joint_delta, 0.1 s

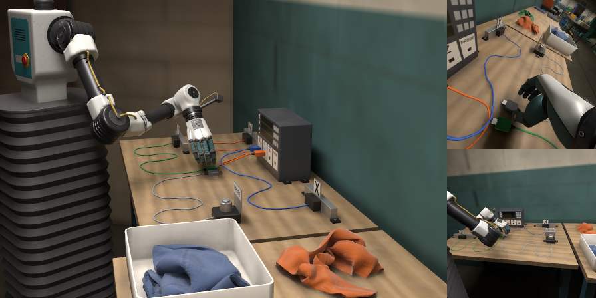R joints -10 41 112 3 -112 130, 301 -514 61, 19 -12 -97, -51 -86 0, 37, tips 15 21 124, 21 73 125, 4 73 125, -12 74 122, -27 75 109. Torso joints 367. Base. Camera -925 -1976 641, 63 72 -28, 75 -66 -1

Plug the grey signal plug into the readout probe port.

R486504507506503511501t500499500i500500500m500500500r500500500l500500500 B500500500
